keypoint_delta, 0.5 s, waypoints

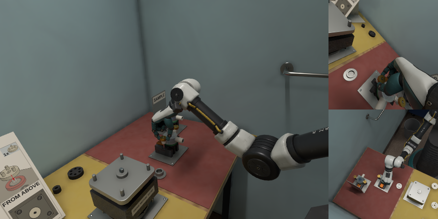R -36 413 677, 0 100 0, -96 0 30, 11, tips 15 28 124, 15 64 125, 6 43 74, -10 40 66, -21 39 59. Base. Camera 526, -3 40 92, 100 7 0

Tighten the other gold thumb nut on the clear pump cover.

R500500500487500497513501502t502522493i503477492m500500495r500500495l501501496 B500500500
